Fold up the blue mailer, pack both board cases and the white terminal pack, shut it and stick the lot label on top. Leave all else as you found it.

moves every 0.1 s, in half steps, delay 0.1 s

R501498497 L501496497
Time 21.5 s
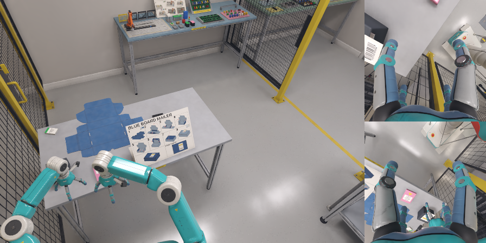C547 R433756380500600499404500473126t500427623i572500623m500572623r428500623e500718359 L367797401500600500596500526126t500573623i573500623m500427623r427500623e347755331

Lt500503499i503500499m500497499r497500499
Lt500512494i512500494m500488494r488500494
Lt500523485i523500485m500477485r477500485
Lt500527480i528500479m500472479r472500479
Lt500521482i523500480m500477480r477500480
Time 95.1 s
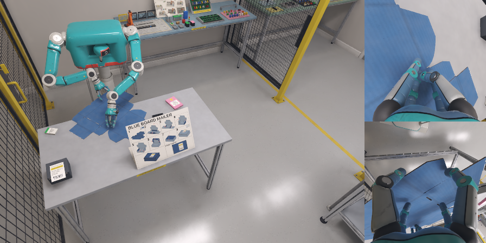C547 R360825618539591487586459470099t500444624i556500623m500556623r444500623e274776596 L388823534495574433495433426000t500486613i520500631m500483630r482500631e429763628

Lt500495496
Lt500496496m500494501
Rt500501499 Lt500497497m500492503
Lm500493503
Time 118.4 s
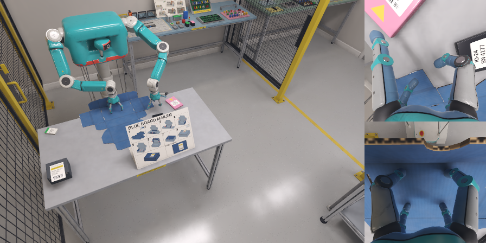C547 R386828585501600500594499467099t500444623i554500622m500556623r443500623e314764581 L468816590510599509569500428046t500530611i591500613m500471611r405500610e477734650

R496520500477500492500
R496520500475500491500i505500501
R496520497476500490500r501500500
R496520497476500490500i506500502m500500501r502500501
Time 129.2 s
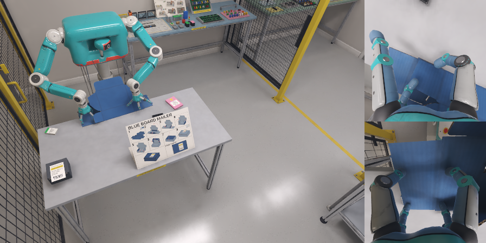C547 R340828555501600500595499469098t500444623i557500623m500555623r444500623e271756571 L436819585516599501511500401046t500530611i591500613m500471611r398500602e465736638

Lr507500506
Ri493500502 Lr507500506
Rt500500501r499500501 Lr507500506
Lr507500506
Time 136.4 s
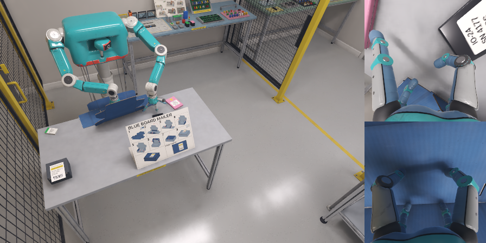C547 R390826576500600500595500467099t500444624i556500623m500556623r444500624e319761579 L464824585508600504544500410047t500530611i592500613m500470611r404500609e473738647

R461510520
R478516515
R491520508
hold
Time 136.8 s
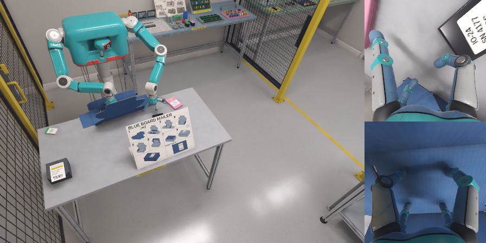C547 R383827579501600500594499467099t500444624i555500623m500556623r444500623e311763578 L464824585508600504544500410047t500530611i592500613m500470611r404500609e473738647

R494520501i501500501 L500498500500502500500
hold
Ri502500501
Rm500499500
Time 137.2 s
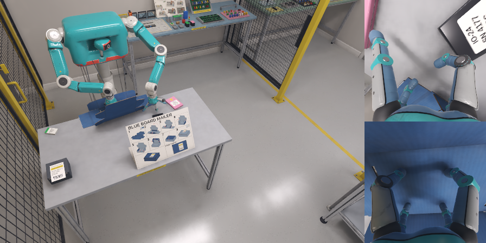C547 R383828579501600500594499467099t500444623i555500622m500557623r443500623e311763578 L464824585509600504543500410047t500530611i592500613m500470611r404500609e473738647

Ri502500502
Rt500500499 L501496497
Rr501500500
hold
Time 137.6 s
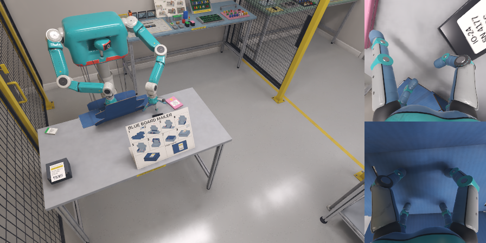C547 R383828579501600501594500467099t500444623i555500623m500556623r444500623e311763578 L464823585509600504543500410047t500530611i592500613m500470611r404500609e473738647

Ri503500501
Rt500500501
hold
L495500512500496500500
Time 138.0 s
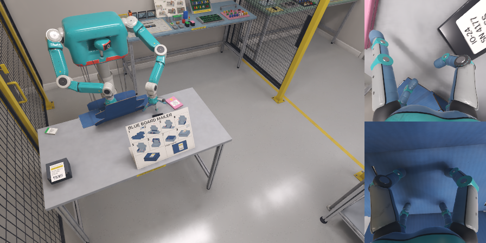C547 R383828579501600501594499467099t500444623i556500623m500556623r444500623e311763578 L464823585509600504543500410047t500530611i592500613m500470611r404500609e473738647

L488502536500488500500
L478500554500486500500
Ri503500501 L464496562
Rm500501500r500500501 L451490560500492500500
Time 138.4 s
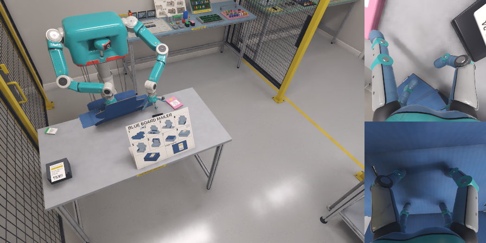C547 R383828579501600501594499467099t500444623i556500623m500556623r444500623e311763578 L461824592508600504549499413047t500530611i592500613m500470611r404500609e476738651

Ri504500501 L444484555500486500500
L437484547500478500500
L429486538500474500500
R493520504497500502500 L424488520500472500500
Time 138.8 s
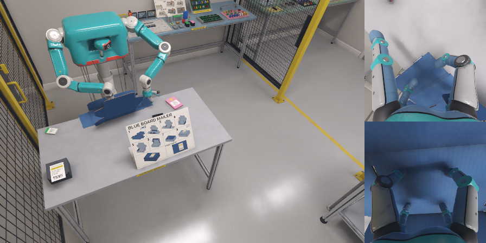C547 R383828579501600501594499467099t500444623i556500623m500556623r444500623e311763578 L450821603508600504558499419047t500530611i592500613m500470611r405500610e480737657

Rr500500501 L420492501500470500500
L425500485500468500500
Rt500500499 L432508469498466501500r497500497e456524458
Ri505500501 L450512459500474500500
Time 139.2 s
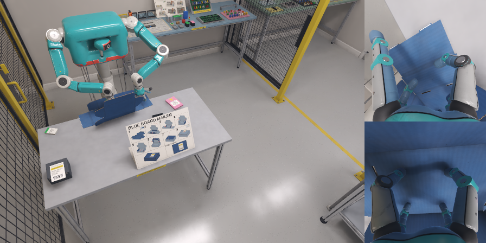C547 R383827579501600501594499467099t500444623i556500623m500557623r444500623e311763578 L433820605507600506575498433047t500530611i592500613m500470611r406500610e475742653

L473512456500486500500r497500496
L489510465
Rt500500501r500500501 L499504482r496500496
Lr496500495
